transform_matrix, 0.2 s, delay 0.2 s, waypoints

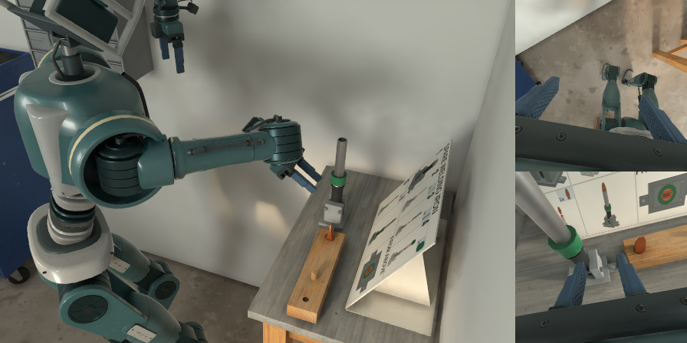R 545 -135 145, 51 -61 -60, -78 -63 -2, 42. L 320 266 396, 0 0 -100, 0 -100 0, 110. Base. Camera -70 -976 894, 38 73 -57, 88 -48 -1
right matrix: 0.371 -0.777 0.509 0.545 -0.476 -0.630 -0.614 -0.135 0.797 -0.015 -0.604 0.145; gripper: 0.042
left matrix: 1.000 0.000 -0.001 0.320 0.000 -1.000 -0.002 0.266 -0.001 0.002 -1.000 0.396; gripper: 0.110
base: 0.000 0.000 0.000

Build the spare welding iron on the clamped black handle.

right matrix: 0.505 -0.777 0.375 0.526 -0.635 -0.629 -0.447 -0.170 0.584 -0.012 -0.812 0.135
left matrix: 1.000 0.000 0.000 0.320 0.000 -1.000 -0.001 0.266 0.000 0.001 -1.000 0.396
base: 0.000 0.000 -0.001
